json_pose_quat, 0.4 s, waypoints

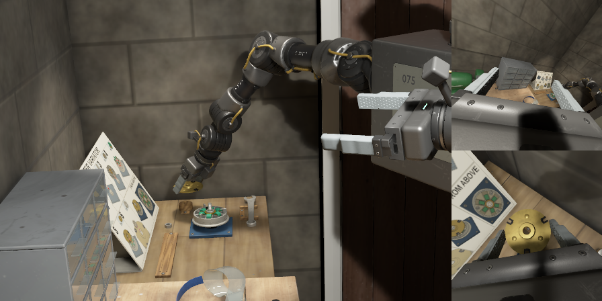R 220 -906 100, 20 -57 -80, -94 -34 1, 90. L 505 215 596, 44 -89 -7, -87 -45 22, 110. Base. Camera 1101 949 865, -46 -83 -31, -87 50 -6
{"right": {"position": [0.220, -0.906, 0.100], "rotation": [0.185, 0.777, -0.544, 0.258], "gripper": 0.090}, "left": {"position": [0.505, 0.215, 0.596], "rotation": [0.421, 0.660, -0.315, 0.536], "gripper": 0.110}, "base": [0.000, 0.000, 0.000]}

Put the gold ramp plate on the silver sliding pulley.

{"right": {"position": [0.220, -0.825, 0.099], "rotation": [0.114, 0.883, -0.346, 0.296], "gripper": 0.081}, "left": {"position": [0.505, 0.216, 0.596]}}
